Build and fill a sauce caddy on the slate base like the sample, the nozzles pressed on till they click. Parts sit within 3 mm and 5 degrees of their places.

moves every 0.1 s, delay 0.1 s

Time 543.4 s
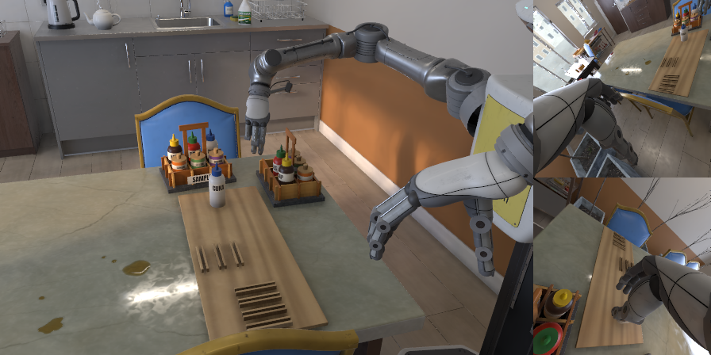C529 R496642566491600502483500401035t514525634i525575636m507576635r489543571e584572608 L552584360500600500594500465104t509510633i525388635m507387635r489387631e633588311

R480499492501520504500
R479499492501520504500
R479500492501519504500
R479500492502519504500
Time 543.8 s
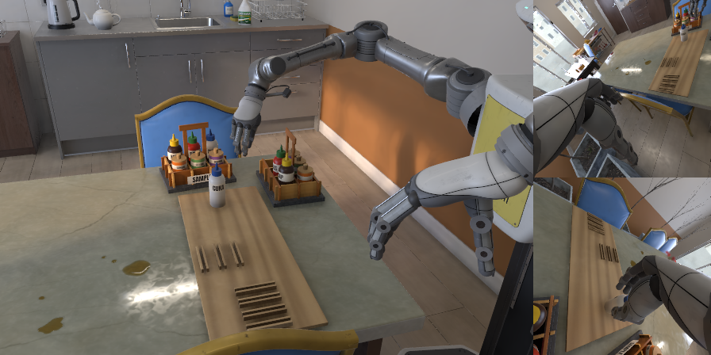C529 R486642563487599506456500410035t514525634i525575636m507576635r489543571e583571607 L552584360500600500594500465104t509510633i525388635m507387635r489387631e633588311

R479499492502520504500
R479499491502520504500
R479500491502519504500
R480500492503519503500e485499489
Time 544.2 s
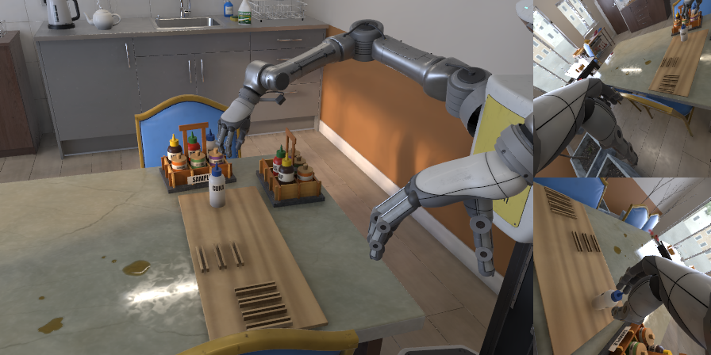C529 R476642560487598514430501429035t514525634i525575636m507576635r489543571e579570604 L552584360500600500594500465104t509510633i525388635m507387635r489387631e633588311

R480500492503519503500
R483502493502516503500
R487505494502513503500
R491508497502509502500
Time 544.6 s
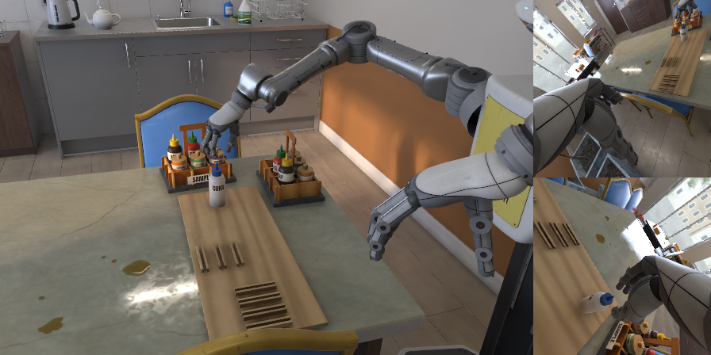C529 R469643558488597519417501444035t514525634i525575636m507576635r489543571e573572600 L552584360500600500594500465104t509510633i525388635m507387635r489387631e633588311

R494510497501506502500
R497508499
hold
R501500500500500500500
